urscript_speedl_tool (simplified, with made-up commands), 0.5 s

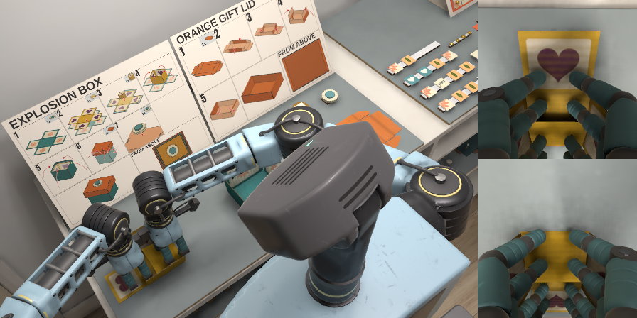R -237 998 501, -4 100 -3, 57 0 -82, 23, tips 19 -19 131, 19 20 131, -19 20 131, -19 -19 131. L -312 1005 450, 0 100 0, -57 -1 82, 23, tips 19 20 131, 19 -19 131, -19 -19 131, -19 19 131. Base. Camera 1870, -6 80 60, 100 8 0

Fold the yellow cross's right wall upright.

right: speedl(in_tool([0.000, -0.001, 0.002, 0.00, -0.01, 0.00]), a=5)
right: rq_move(203)
right: set_thumb([0.000, 0.000, 0.000])
right: set_index([0.000, 0.000, 0.000])
right: set_middle([0.000, 0.000, 0.000])
right: set_ring([0.000, -0.002, 0.000])
left: speedl(in_tool([-0.001, 0.000, 0.000, 0.00, 0.00, 0.00]), a=5)
left: rq_move(200)
left: set_thumb([0.000, 0.000, 0.000])
left: set_index([0.000, 0.000, 0.000])
left: set_middle([0.000, -0.002, 0.002])
left: set_ring([0.000, 0.000, 0.000])
set_base([0.000, 0.000, 0.000])
